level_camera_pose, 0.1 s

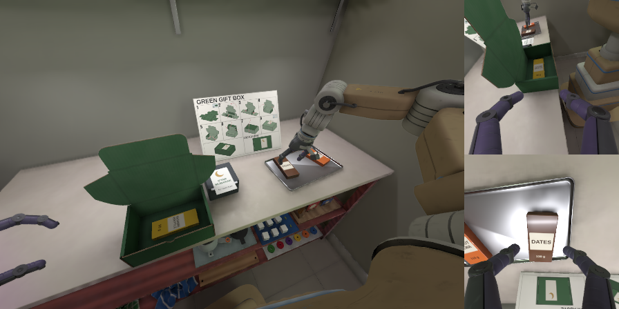R 253 451 496, -7 97 22, -96 0 -28, 72, tips 0 -45 146, 0 44 146. L -391 346 125, 73 56 38, 34 17 -92, 60, tips 0 39 147, 0 -38 146. Base. Head -26 40. Camera 1321, 0 64 76, 100 0 0
R563613374493597522404500472072t500500500i500500500 L402587281573556538534517408060t500500500i500500500 B500500500 E500500

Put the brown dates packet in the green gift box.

R562620378493597525404500472074t500499500i500502500 L402587281573556538534517408061t500500499i500499501
